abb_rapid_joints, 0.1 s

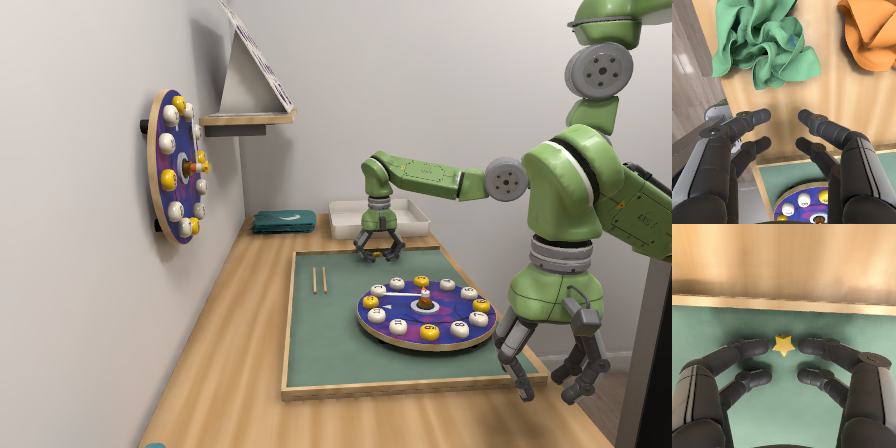R joints 21 2 52 45 137 123 -68, 520 -368 6, 0 0 -100, -100 -7 0, 28, tips 19 -22 130, 18 22 131, -18 22 131, -18 -21 131. L joints 22 -26 84 59 111 158 -101, 431 338 123, 0 0 -100, 98 -18 0, 29, tips 19 23 147, 18 -23 146, -18 -23 146, -18 22 146. Torso joints 696. Base. Camera 697 784 463, -5 -96 -29, -100 6 -2
T_ROB_R: MoveAbsJ [21.2,2.1,52.0,45.0,137.3,123.1,-68.2], vmax, fine, tool0;
T_ROB_R: g_MoveTo 27.6;
T_ROB_R: Set_thumb [18.5,-22.0,130.4];
T_ROB_R: Set_index [18.4,21.6,130.6];
T_ROB_R: Set_middle [-18.4,21.9,130.6];
T_ROB_R: Set_ring [-18.4,-21.4,130.5];
T_ROB_L: MoveAbsJ [22.1,-26.1,83.8,58.7,111.5,158.0,-100.9], vmax, fine, tool0;
T_ROB_L: g_MoveTo 29.3;
T_ROB_L: Set_thumb [18.6,22.8,146.6];
T_ROB_L: Set_index [18.4,-22.6,146.4];
T_ROB_L: Set_middle [-18.4,-22.8,146.5];
T_ROB_L: Set_ring [-18.4,22.3,146.4];
Set_torso [695.9];
Set_base [0.0,0.0,0.0];

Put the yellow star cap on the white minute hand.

T_ROB_R: MoveAbsJ [21.2,2.2,51.7,45.0,137.4,122.8,-68.0], vmax, fine, tool0;
T_ROB_R: g_MoveTo 25.1;
T_ROB_R: Set_thumb [18.5,-18.9,130.4];
T_ROB_R: Set_index [18.4,18.7,130.5];
T_ROB_R: Set_middle [-18.4,18.8,130.7];
T_ROB_R: Set_ring [-18.4,-18.6,130.7];
T_ROB_L: MoveAbsJ [22.0,-26.0,83.8,58.6,111.4,158.0,-100.9], vmax, fine, tool0;
T_ROB_L: g_MoveTo 29.2;
T_ROB_L: Set_thumb [18.6,22.2,146.5];
T_ROB_L: Set_index [18.4,-22.9,146.5];
T_ROB_L: Set_middle [-18.4,-23.2,146.6];
T_ROB_L: Set_ring [-18.4,22.2,146.3];
Set_base [-0.1,0.0,0.0];
